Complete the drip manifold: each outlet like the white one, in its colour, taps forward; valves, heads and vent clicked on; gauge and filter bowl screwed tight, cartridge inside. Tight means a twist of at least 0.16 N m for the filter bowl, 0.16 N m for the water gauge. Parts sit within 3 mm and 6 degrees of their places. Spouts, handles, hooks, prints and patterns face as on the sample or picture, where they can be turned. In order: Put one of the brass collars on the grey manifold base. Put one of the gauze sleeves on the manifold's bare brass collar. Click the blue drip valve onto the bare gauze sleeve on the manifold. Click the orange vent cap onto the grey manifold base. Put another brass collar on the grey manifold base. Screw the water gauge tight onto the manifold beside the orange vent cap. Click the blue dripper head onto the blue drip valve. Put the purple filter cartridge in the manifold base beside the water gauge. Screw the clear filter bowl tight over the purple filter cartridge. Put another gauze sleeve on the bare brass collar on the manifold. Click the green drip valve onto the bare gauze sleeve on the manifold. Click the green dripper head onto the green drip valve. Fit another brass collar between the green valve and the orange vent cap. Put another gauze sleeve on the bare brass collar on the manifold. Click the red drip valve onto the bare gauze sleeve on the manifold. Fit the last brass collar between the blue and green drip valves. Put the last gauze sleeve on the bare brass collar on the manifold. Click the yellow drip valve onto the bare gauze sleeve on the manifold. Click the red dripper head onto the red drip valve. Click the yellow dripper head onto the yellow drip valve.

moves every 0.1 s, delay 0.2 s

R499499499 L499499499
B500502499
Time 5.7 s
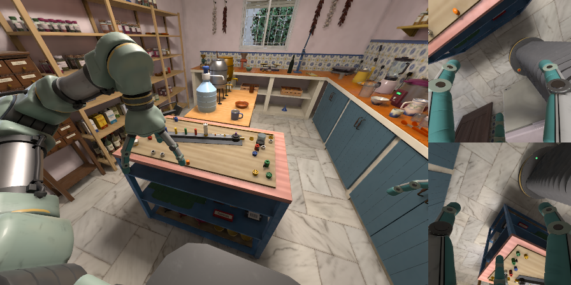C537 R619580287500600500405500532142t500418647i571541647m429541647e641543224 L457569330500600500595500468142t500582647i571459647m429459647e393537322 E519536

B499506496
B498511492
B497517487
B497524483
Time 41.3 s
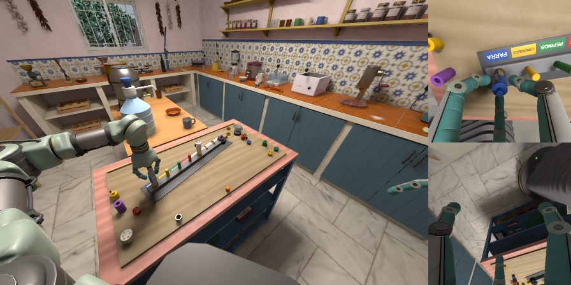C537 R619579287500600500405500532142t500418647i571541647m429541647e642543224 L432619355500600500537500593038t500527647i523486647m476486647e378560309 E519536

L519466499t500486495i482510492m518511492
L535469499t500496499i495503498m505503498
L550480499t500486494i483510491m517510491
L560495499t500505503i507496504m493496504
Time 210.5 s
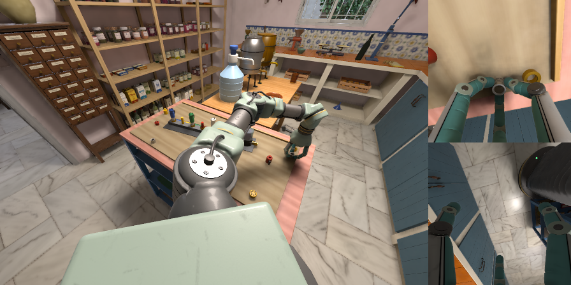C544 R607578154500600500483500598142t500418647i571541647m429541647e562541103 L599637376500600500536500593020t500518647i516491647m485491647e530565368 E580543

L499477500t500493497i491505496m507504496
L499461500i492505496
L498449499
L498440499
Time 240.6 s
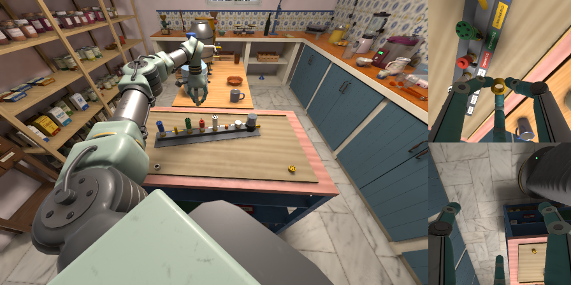C547 R631577245500600500422500563142t500418647i571541647m429541647e631540177 L477601422499600500413499549023t500519646i517490646m482490646e445545359 E539546

L463498465500503500500
L457498459500503500500
L455500456500504499500t500493498m511507495
L454502455499504500500
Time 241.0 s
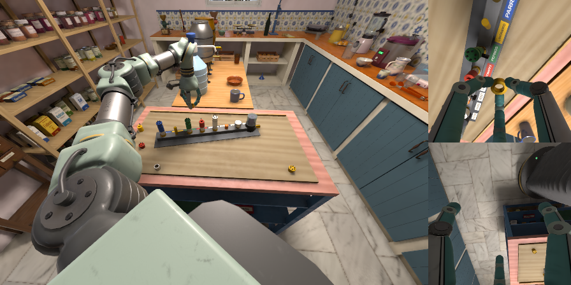C547 R631577244500600500422500563142t500418647i571541647m429541647e631540177 L466600411499600500414499552023t500519646i517490646m482490646e425546354 E539546

L455506457499504500500
L463512464499503500500
L473517473
L488521485
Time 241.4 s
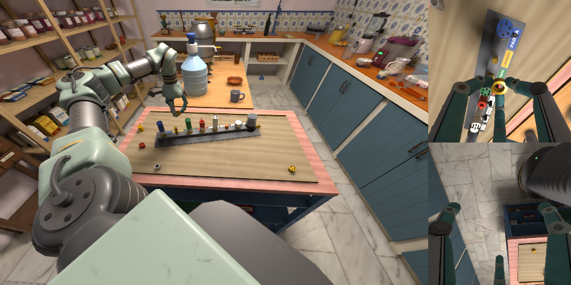C547 R631577245500600500422500563142t500418647i571541647m429541647e631540178 L451603397499600500417499556023t500519647i517490646m482490646e405549343 E539546

L500521495500501500500
L504514500
L504506501
hold
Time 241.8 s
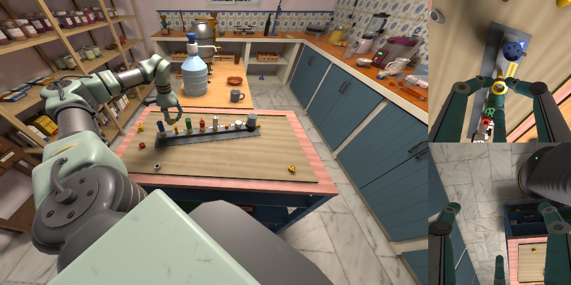C547 R632577245500600500422500563142t500418647i571541647m429541647e631540178 L448610394499600500418499557023t500519647i517490646m482490646e402552341 E539546

hold
hold
L500504499
L500510500
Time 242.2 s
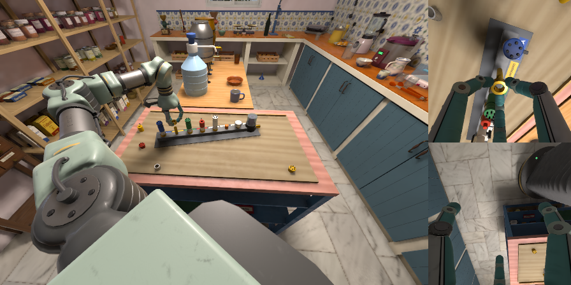C547 R631577245500600500422500563142t500418647i571541647m429541647e631540178 L449611394499600500418499557023t500519647i517490646m482490646e402552341 E539546

L500515499
L500515499
L500513499
L500511499
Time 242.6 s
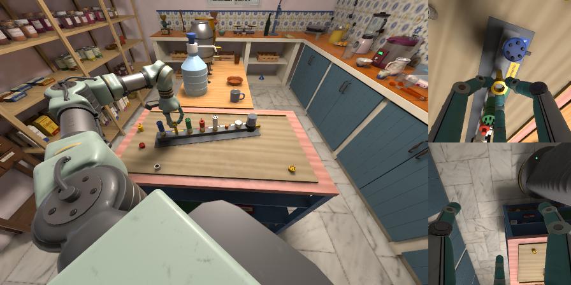C547 R631577245500600500422500563142t500418647i571541647m429541647e631540178 L449615394499600500418499557023t500519647i517490646m482490646e402553341 E539546

L500514499
L500518498
L500522499
L500522499
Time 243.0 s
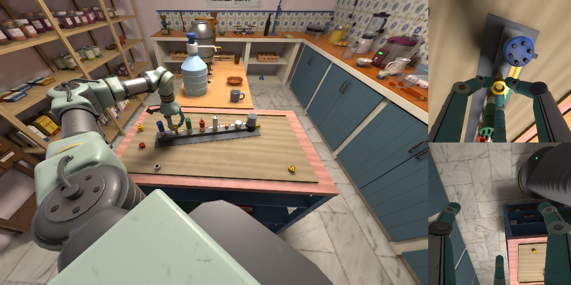C547 R631577245500600500422500563142t500418647i571541647m429541647e631540178 L449621394499600500418499557023t500519647i517490646m482490646e403554341 E539546

L500518499
L500511499t500494497i493503497m508504496
L500505499t500498499i498501499m503502499
Lt500501500i501500500m499500500
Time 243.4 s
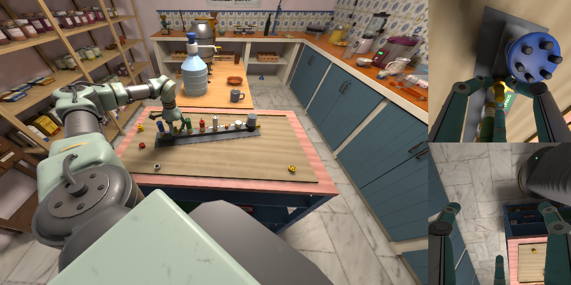C547 R631577245500600500422500563142t500418647i571541647m429541647e631540178 L449628394499600500418499557023t500519647i517490646m482490646e404556342 E539546

Lt500502500i502499500m498499500
Lt500503500i503498500m497498500
Lt500504500i503498500m497498500
Lt500504500
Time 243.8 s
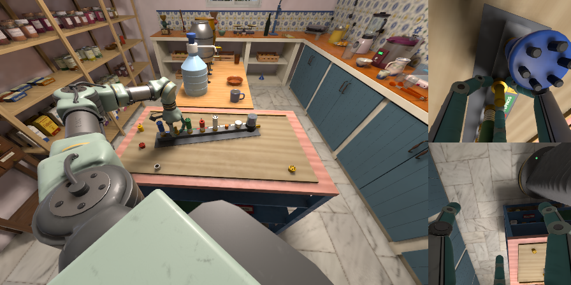C547 R631577245500600500422500563142t500418647i571541647m429541647e631540178 L449629394499600500418499557028t500521647i520489646m480489646e404556342 E539546

Lt500503500
hold
hold
Li501499501
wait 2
L500489499t500503500i503498500m497498500
L500477499i502499500
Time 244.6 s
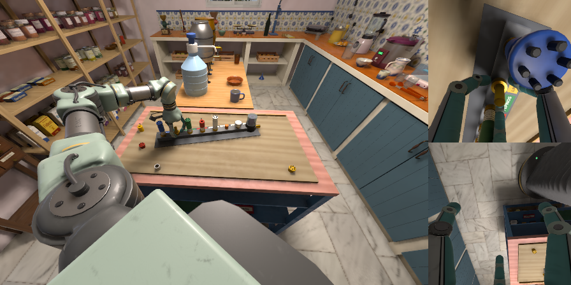C547 R631577245500600500422500563142t500418647i571541647m429541647e631540178 L449629394499600500418499557035t500526647i523487647m478488646e404556342 E539546

L500460499t500503500
L499449497t500499500i499500500m501500500
L498443492500503500500t500495498i495503498m505502498
L495445484500506500500t500492498i490506497m510505497
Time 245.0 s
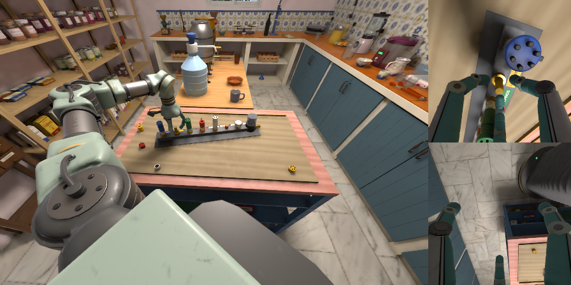C547 R631577245500600500422500563142t500418647i571541647m429541647e631540178 L449618394499600500418499557041t500528647i524486647m475486647e403553341 E539546

L490463467499514500500t500491497i489507496m511506496
L485485452499522500500t500501501i501500501m499499501
L481506443499527500500i505497502
L481517441500528500500m494497503
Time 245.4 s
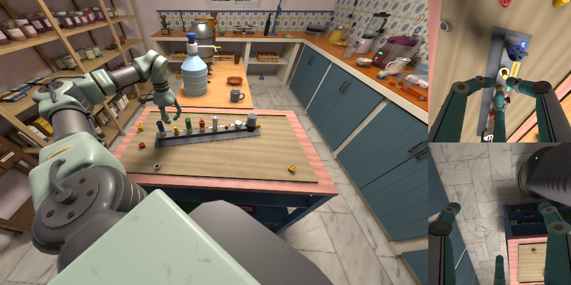C547 R631577245500600500422500563142t500418647i571541647m429541647e631540178 L446604385500600500427500568021t500520644i515491644m484491644e396552335 E539546

Re501501502 L482523441500528500500e468511461
L482525442499528500500e471512460
L483525442499528499500
L483525444499527499500
